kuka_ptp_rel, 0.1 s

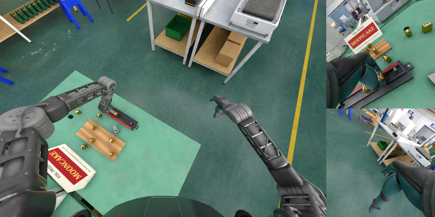R joints -4 50 -13 117 28 -63 33, 479 -330 900, 0 0 -100, 100 0 0, 96, tips 15 -12 123, 21 106 124, 4 106 125, -13 107 122. L joints 73 40 -107 66 -93 96 -2, 491 387 838, 0 0 -100, 86 -52 0, 11, tips 15 -29 124, 15 -65 125, 7 -45 63, -10 -43 56. Torso joints 427. Camera 216 0 1565, 36 0 -93, 0 -100 0

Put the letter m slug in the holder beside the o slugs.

L: PTP_REL {A1 0.20, A2 0.19, A3 0.04, A4 0.31, A5 0.02, A6 0.20, A7 0.09}
L: GRIP(13.7)
L: SET_thumb({thumb_x 0.0, thumb_y 2.4, thumb_z 0.0})
L: SET_index({index_x 0.1, index_y -2.3, index_z -0.1})
